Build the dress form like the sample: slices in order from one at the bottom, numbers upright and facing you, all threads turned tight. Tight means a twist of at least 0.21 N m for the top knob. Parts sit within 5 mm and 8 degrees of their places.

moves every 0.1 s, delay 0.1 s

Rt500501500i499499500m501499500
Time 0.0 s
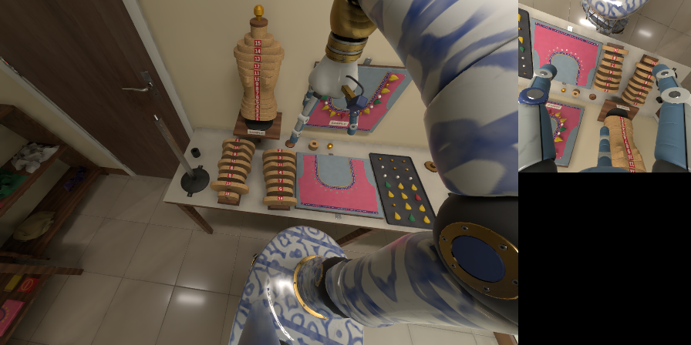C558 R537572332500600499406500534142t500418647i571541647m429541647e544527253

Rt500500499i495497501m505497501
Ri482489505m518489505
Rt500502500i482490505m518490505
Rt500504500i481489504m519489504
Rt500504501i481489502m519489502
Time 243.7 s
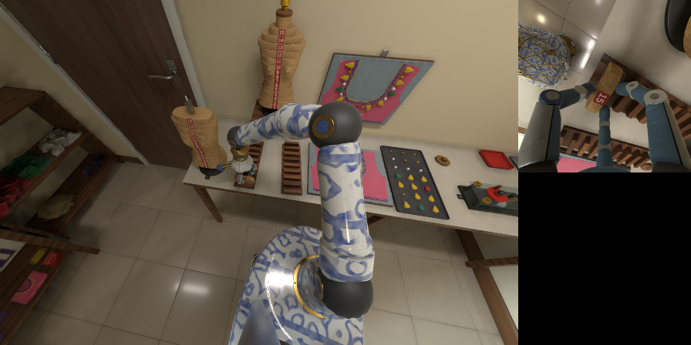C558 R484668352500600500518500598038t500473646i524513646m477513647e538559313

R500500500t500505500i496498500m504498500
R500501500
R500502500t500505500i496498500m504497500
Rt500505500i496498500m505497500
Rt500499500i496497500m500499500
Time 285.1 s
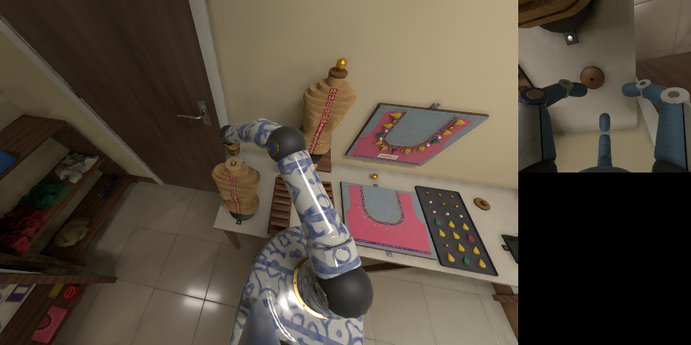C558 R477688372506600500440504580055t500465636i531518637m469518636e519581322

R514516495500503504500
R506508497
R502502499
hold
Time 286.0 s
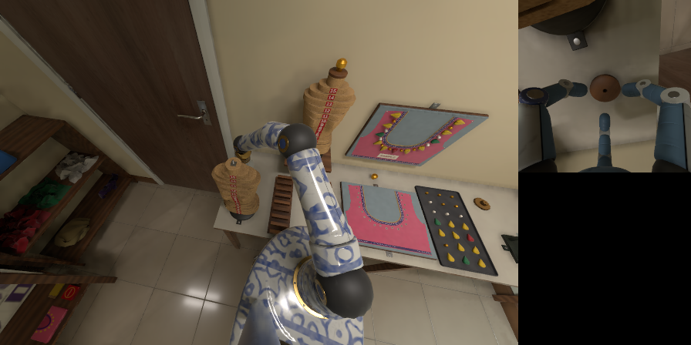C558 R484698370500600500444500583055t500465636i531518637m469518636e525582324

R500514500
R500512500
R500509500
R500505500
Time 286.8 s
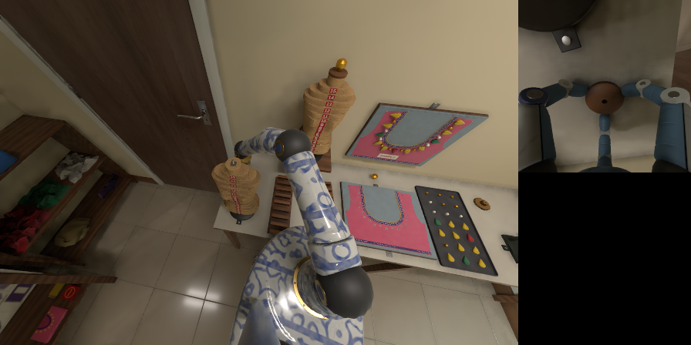C558 R484705370500600500444500583055t500465636i530518636m469518636e523588325

R500498500t500506497i494496498m506496498
Rt500503499i496498500m504497500
hold
hold
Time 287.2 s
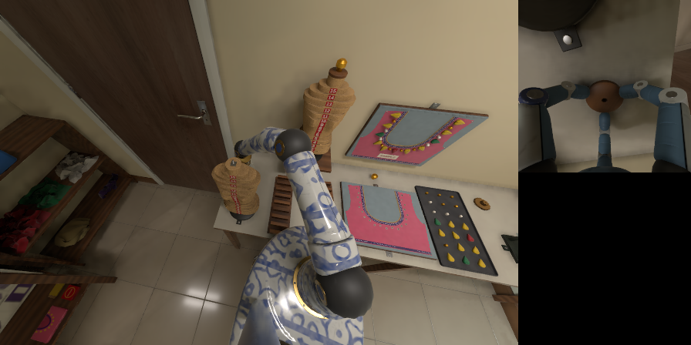C558 R484705371500600500444500583047t500468634i527516635m473516635e523587325

Rt500503499i496498499m504498499
R500500499t500504499m505497499
R500499499499500500500
R500498500m505497498
R500498500t500504498
R500497500
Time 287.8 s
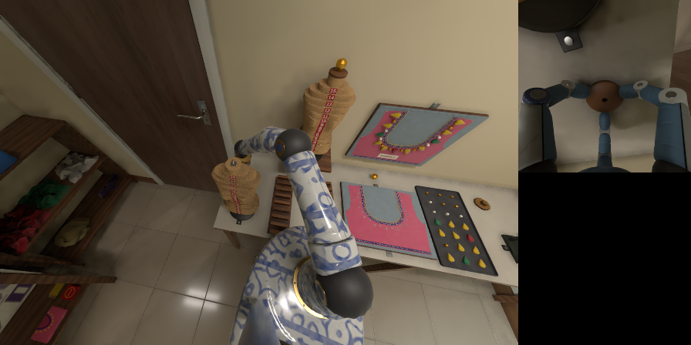C558 R484704370500600500444500583047t500468635i527516635m473516636e524587325

R500496500
R500495500
R500495500
R501495500
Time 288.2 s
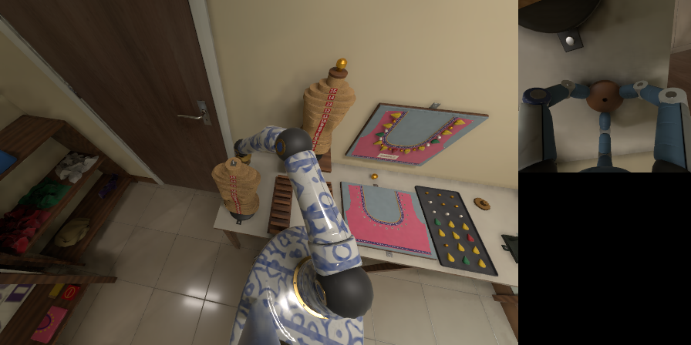C558 R484703370500600500444500583047t500468634i527516635m473516635e524586325

R501495500
R500495500
R500495500
R500495500
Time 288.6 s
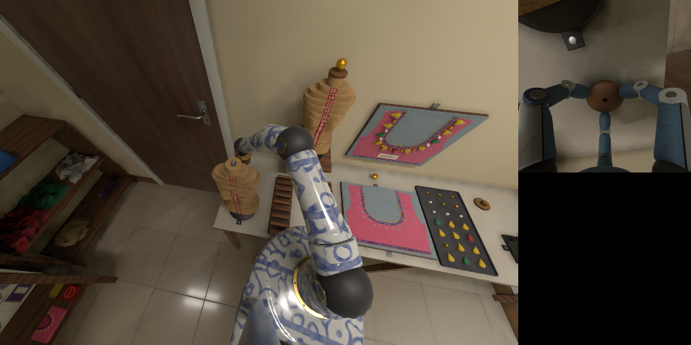C558 R484701370500600500444500583047t500468634i527516635m473516635e524585325

R500495500
R500495500
hold
hold
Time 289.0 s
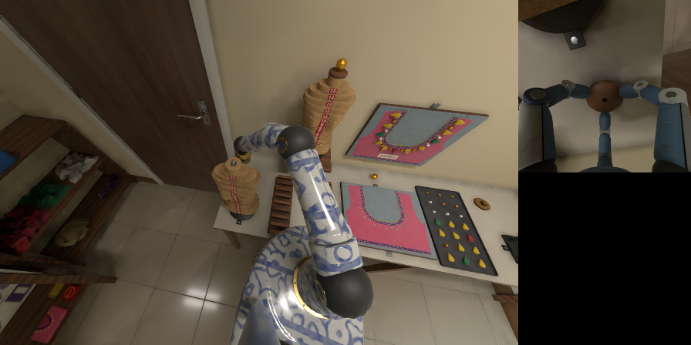C558 R484699370500600500444500583047t500468634i527516635m473516635e525583324

hold
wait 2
R500491500
R500480500t500503499i495497498m505495497
R500468500
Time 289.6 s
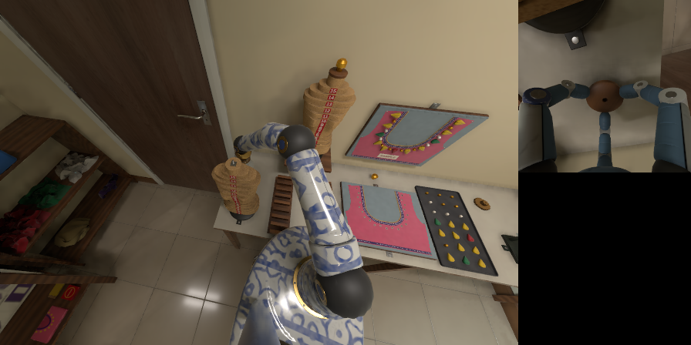C558 R484697370500600500444500583047t500468634i527516635m473516635e525582324

R501458500
R501452499499499500500
R501449499499498500500
R501448498499498500500
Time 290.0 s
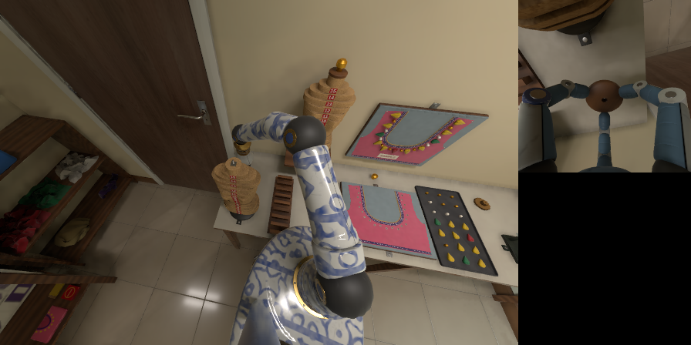C558 R484680370500600500443500582047t500468635i527515635m473516635e528571320

R502448497499498500500
R502448495498497500500
R501448492498497500500e511479485
R500449489499497500500
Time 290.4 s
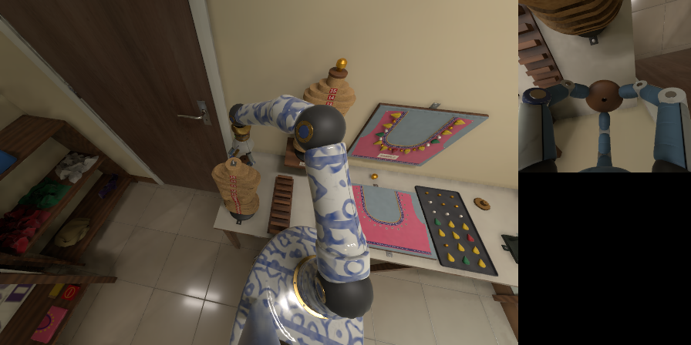C558 R485657369499600498440501580047t500468635i527515635m473515635e532560313

R501450487500497500500
R500451484500497500500
R500452481500497500500
R499453479500496500500
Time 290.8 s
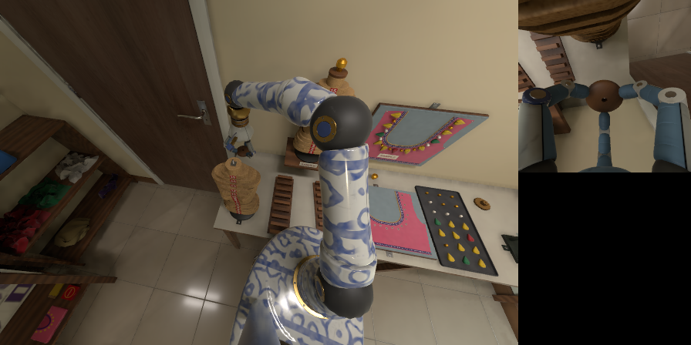C558 R485635363499600499436501577047t500468635i527515635m473515635e535550304

R499454476500496500500
R498456472500495500500
R498459469500494500500
R497466466500494499500
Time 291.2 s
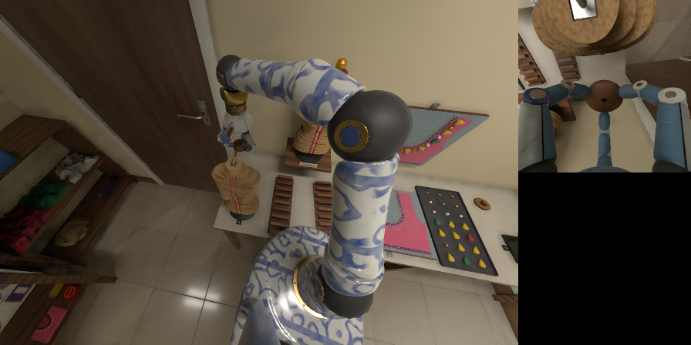C558 R484612350499600500431499572047t500468635i527515635m473515635e538538288

R496474466500494499500
R496483472500496499500
R497489481500498500500i496497498
R498495491499499500500
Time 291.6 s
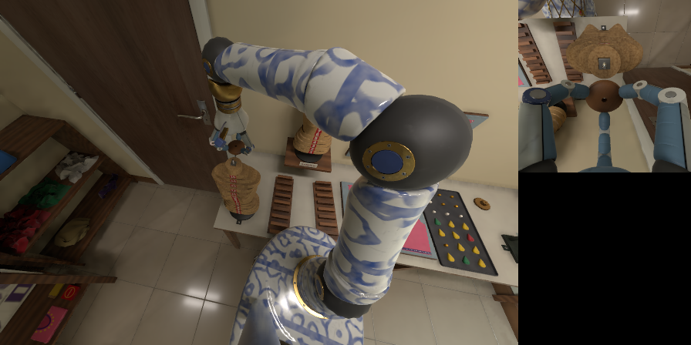C558 R483603338500600501426499567047t500468635i527515635m473515635e539534279

hold
R500500500
hold
hold
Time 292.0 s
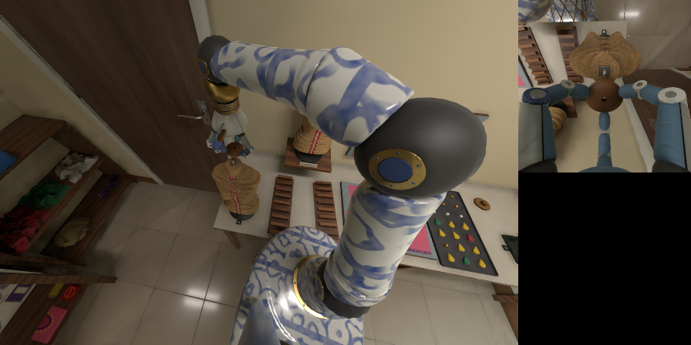C558 R482601336500600500425500566047t500468635i527515635m473515635e539533277

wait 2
R500500499
R499501497
R499502495
R499502494
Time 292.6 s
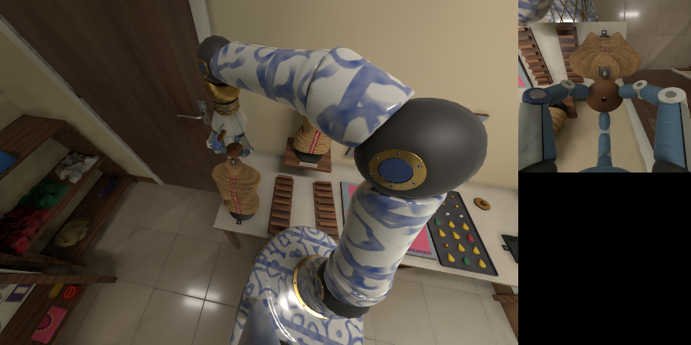C558 R482602335500600500425500566047t500468635i527515635m473515635e539533277

R499501495500500501500
R499501495
R500502495
R499502495
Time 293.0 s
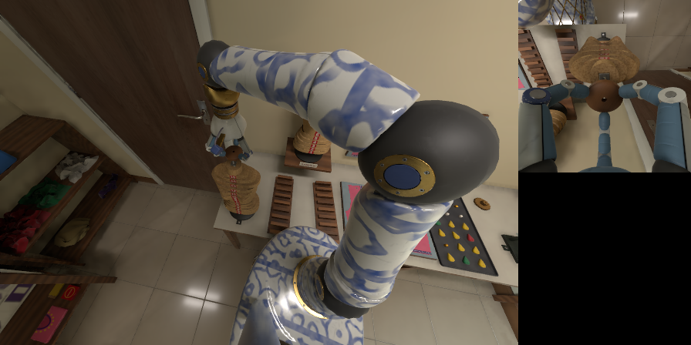C558 R482602333499600500425499566047t500468635i527515635m473515635e539532275

R499501495
R499502495
R499503495500500501500
R499503496
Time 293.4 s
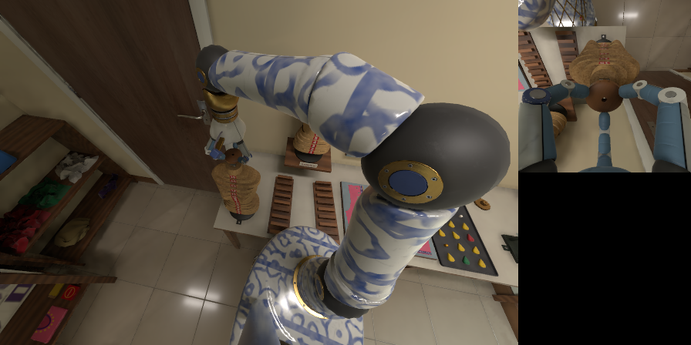C558 R481603331499600500425499566047t500468635i527515635m473515635e539532274

R500503496
R500504497
R500504498
R500505499
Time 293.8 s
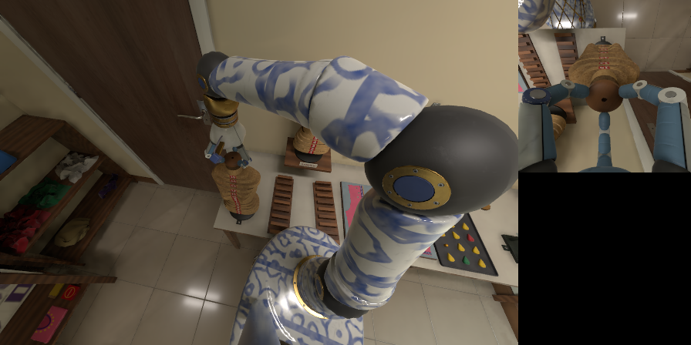C558 R481605329498600500425499566047t500468635i527515635m473515635e539531272

R500505499
R500505500
R500505500
R500505500
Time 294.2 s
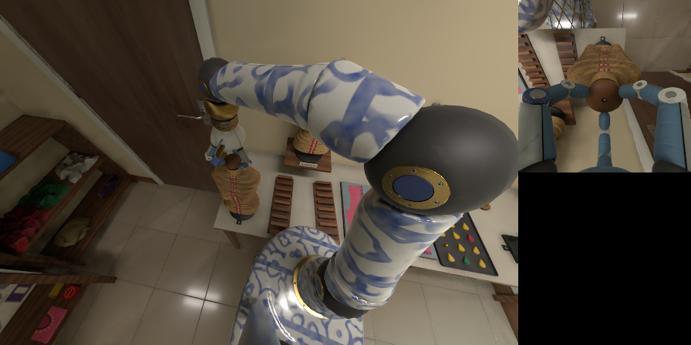C558 R481607329498600500425499566047t500468635i527515635m473515635e539531273

R500505500
R501506500
R501504499
R500500500
